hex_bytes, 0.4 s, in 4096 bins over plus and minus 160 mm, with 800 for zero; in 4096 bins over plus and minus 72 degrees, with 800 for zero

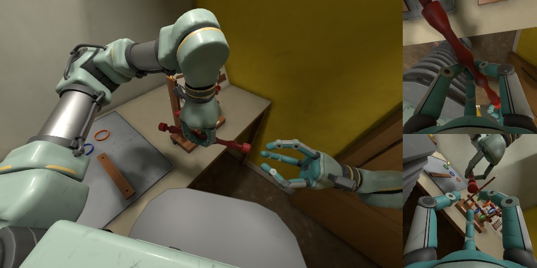R 172 317 205, -94 0 34, 33 -26 91, 42, tips 0 -28 146, 25 14 147, -26 15 147. L -2 317 257, 0 100 0, 35 0 94, 3, tips 0 17 145, 4 -1 146, -7 -1 145. Base. Head 12 48. Camera 554, 0 75 67, 100 0 0

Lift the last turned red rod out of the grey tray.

86581C9D18117F67FFB49800800800800800800800800800800800800800800800FFF800800800800800800800800800800800800800800
